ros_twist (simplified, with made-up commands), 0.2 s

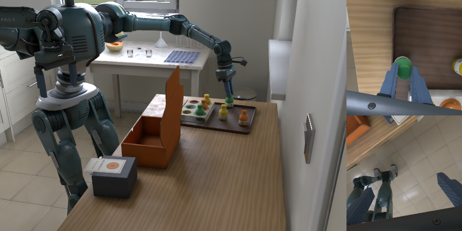R 336 -357 1139, 0 0 -100, 0 -100 0, 110. L 583 387 925, 23 1 -97, 7 -100 1, 21. Base. Camera 1224 -1067 1536, -50 76 -42, 84 54 -1

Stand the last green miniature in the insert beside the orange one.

right_twist: {linear: {x: 0.000, y: 0.000, z: 0.000}, angular: {x: 0.00, y: 0.00, z: 0.00}}
right_gripper: {position: 0.110}
left_twist: {linear: {x: -0.002, y: -0.002, z: 0.189}, angular: {x: 0.00, y: 0.00, z: 0.00}}
left_gripper: {position: 0.017}
cmd_vel: {linear: {x: 0.000, y: 0.000}, angular: {z: 0.00}}
